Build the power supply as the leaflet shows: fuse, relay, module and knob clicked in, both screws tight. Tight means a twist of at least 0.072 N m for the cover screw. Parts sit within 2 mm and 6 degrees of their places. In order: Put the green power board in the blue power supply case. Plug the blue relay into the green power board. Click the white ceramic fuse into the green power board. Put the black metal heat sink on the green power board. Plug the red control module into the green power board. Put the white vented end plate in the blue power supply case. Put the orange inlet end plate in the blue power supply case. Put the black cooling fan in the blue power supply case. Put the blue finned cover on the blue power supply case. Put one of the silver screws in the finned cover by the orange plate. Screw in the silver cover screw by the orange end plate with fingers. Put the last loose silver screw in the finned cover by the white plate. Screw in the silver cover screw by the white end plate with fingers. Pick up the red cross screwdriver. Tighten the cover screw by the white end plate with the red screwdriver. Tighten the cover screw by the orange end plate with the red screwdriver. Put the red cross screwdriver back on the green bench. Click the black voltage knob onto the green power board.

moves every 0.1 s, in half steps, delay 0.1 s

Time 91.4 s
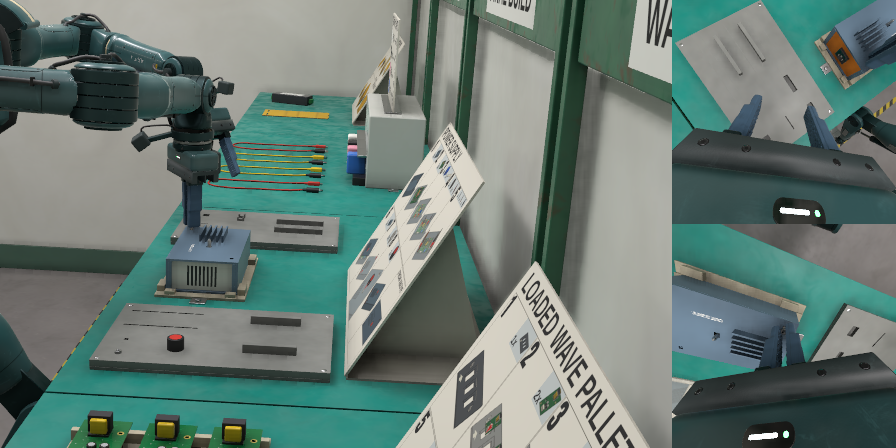C515 R445606629502600500449501586007e426542556 L452596680540582459428501430060e370542745

R500504500
hold
hold
R500502500501548501500
R500502500501596501500
R500502500500618500500
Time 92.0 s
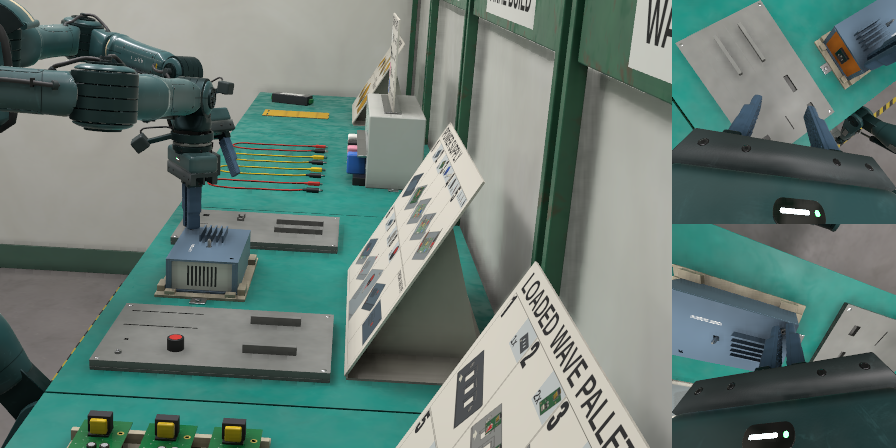C515 R445606629501600500459500591007e426543556 L452596680540582459428501430060e370542745

R500502500500618500500
R500502500500618500500
R500502500500620500500
R500502500500620500500
R500502500500620500500
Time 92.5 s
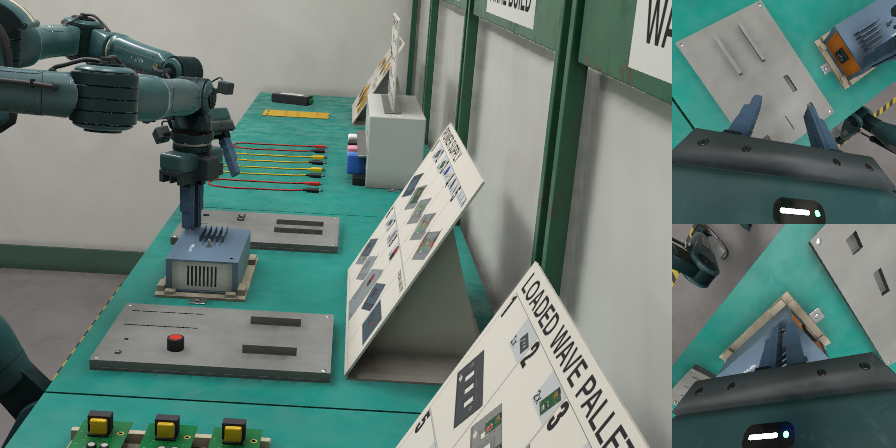C515 R445606629501600500560499580007e426543556 L452596680540582459428501430060e370542745

R500502500500620500500e500494500
R500502500500620500500
R500502500500620500500
R500502500500620500500
R500502500500620500500
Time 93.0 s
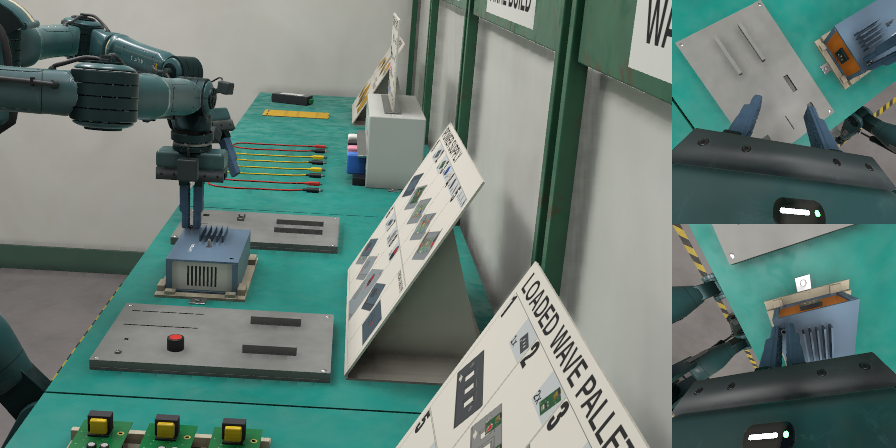C515 R445606629501600500597499474007e426543557 L452596680540582459428501431060e370542745

R500502500500620500500
R500502500500620500500
R500502500500620500500
R500502500500620500500
R500502500500618500500
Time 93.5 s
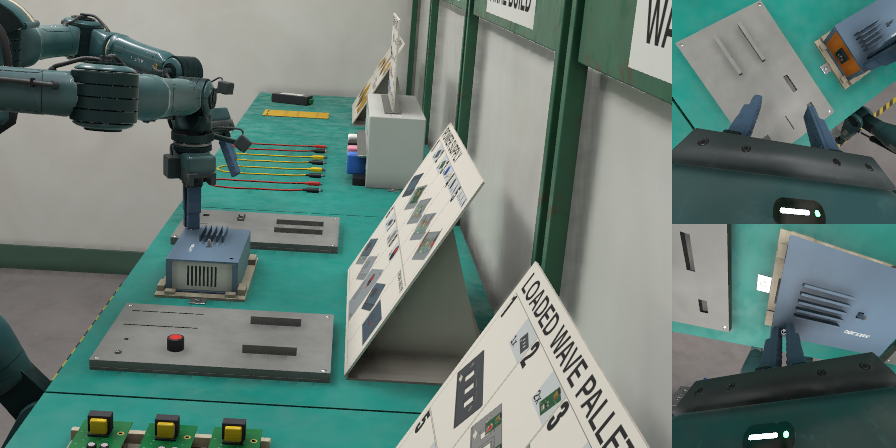C515 R445606629501600500523500403007e426543557 L452596680540582459428501430060e370542745

R500502500500618500500
R500502500500620500500
R500502500500620500500
R500502500500620500500
R500502500500620500500
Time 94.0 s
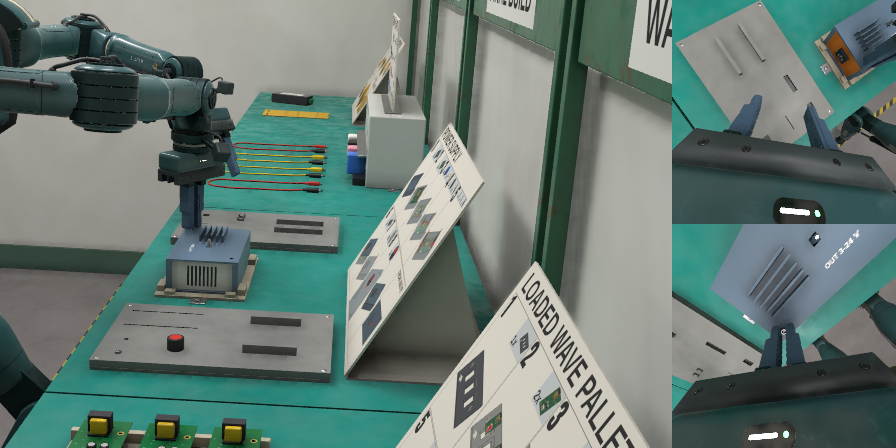C515 R445606629501600500425501433007e426543556 L452596680540582459428501430060e370542746

R500502500500612500500
R500502500500572500500
R500502500500528500500
hold
hold
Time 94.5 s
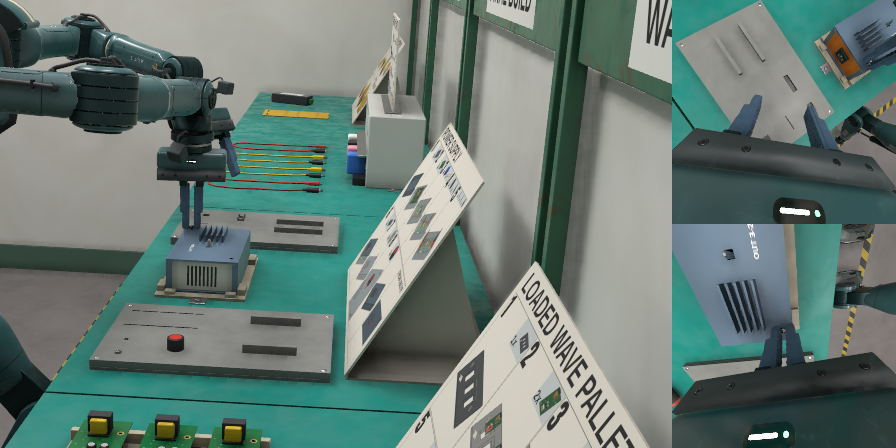C515 R445607629501600500400501492007e426543556 L452596680540582459428501430060e370542746

R500502500500500500514
R500502500500500500505
hold
hold
R500500500500492500500
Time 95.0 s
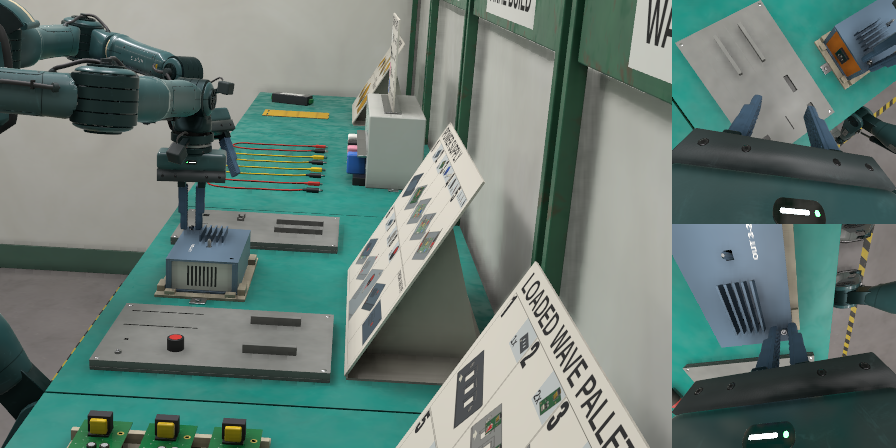C515 R445607629501600500400501492012e426543556 L452597680540582459428501430060e370542745

R501500501500454500500
R501500501500412500500
R500500500500390500500
R500500500500386500500
R500500500500386500500
